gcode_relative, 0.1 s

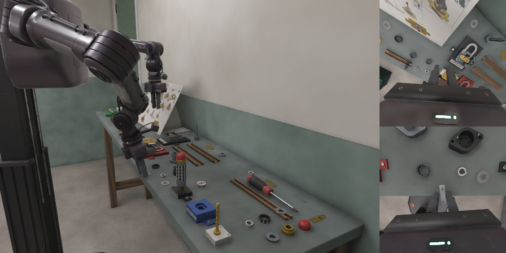R 333 -93 13, 21 10 -97, 41 -91 0, 20. L 381 362 171, 0 0 -100, 77 -64 0, 18. Base. Camera 409 -974 411, 10 96 -26, 99 -11 -1

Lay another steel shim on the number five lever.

T1 G91 G1 X0.0 Y0.0 Z0.0 A0.0 B0.0 C0.0 S9.1
